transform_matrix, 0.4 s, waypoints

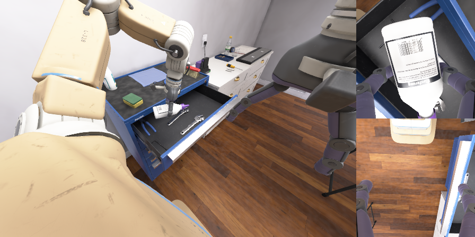R 281 39 380, 0 0 -100, 0 100 0, 126, tips 0 -74 146, 0 74 147. L 340 404 175, -12 16 -98, 58 81 6, 55, tips 0 39 146, 0 -33 146. Camera 77 61 550, 49 51 -71, 72 -70 0
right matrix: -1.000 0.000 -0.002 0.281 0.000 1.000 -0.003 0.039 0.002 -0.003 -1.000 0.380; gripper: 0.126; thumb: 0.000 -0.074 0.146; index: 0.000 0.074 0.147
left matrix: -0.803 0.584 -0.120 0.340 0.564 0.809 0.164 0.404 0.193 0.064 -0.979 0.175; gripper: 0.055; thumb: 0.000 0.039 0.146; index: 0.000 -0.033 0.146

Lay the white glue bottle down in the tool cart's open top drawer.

right matrix: -1.000 0.000 -0.002 0.281 0.000 1.000 -0.002 0.039 0.002 -0.002 -1.000 0.380
left matrix: -0.932 0.326 -0.161 0.335 0.309 0.944 0.118 0.401 0.190 0.061 -0.980 0.083; gripper: 0.040; thumb: 0.000 0.013 0.139; index: 0.000 0.003 0.133
